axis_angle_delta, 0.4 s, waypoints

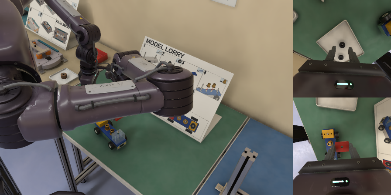R 379 39 93, -5 22 -97, 97 26 1, 43. L 338 235 61, 0 0 -100, -58 -81 0, 40. Base. Camera 125 -615 807, 37 65 -67, 88 -47 4

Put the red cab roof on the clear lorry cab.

right position: -2.8 -6.8 2.1; rotation: -0.27 0.52 -0.81 0.9; gripper: 3.4
left position: 0.0 0.0 0.0; rotation: -0.74 -0.44 0.51 0.1
base: 0.0 0.0 0.0
